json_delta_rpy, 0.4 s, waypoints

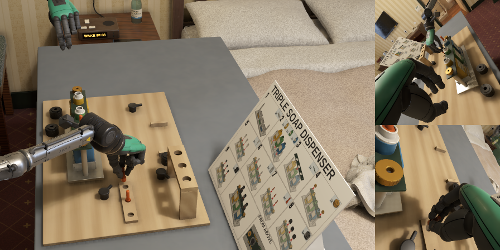R 584 -151 59, 0 0 -100, 64 77 0, 0, tips 15 39 124, 24 53 125, 6 56 125, -10 40 63, -21 39 57. L 472 281 202, 13 -27 -96, -16 94 -28, 20, tips 15 -29 125, 24 -64 125, 6 -64 126, -10 -40 66, -21 -39 59. Base. Camera 483 -1174 902, 20 80 -56, 98 -22 4

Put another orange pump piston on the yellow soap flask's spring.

{"right": {"position": {"x": -23.1, "y": 64.8, "z": 50.5}, "rotation": {"roll": 0.0, "pitch": 0.0, "yaw": 0.2}, "thumb": {"thumb_x": -0.5, "thumb_y": 1.4, "thumb_z": -0.4}, "index": {"index_x": 0.0, "index_y": -1.0, "index_z": 0.0}, "middle": {"middle_x": 0.0, "middle_y": -1.4, "middle_z": -0.6}, "ring": {"ring_x": -0.1, "ring_y": 0.1, "ring_z": 0.1}, "little": {"little_x": -0.1, "little_y": 0.0, "little_z": 0.5}}, "left": {"position": {"x": -0.1, "y": 0.3, "z": 0.2}, "thumb": {"thumb_x": 0.1, "thumb_y": 0.2, "thumb_z": 0.0}, "middle": {"middle_x": 0.0, "middle_y": 0.1, "middle_z": 0.0}, "ring": {"ring_x": 0.0, "ring_y": 0.0, "ring_z": 0.2}, "little": {"little_x": -0.5, "little_y": 0.0, "little_z": -0.5}}, "base": {"forward": -0.1, "left": -0.2, "turn_left": 0.0}}
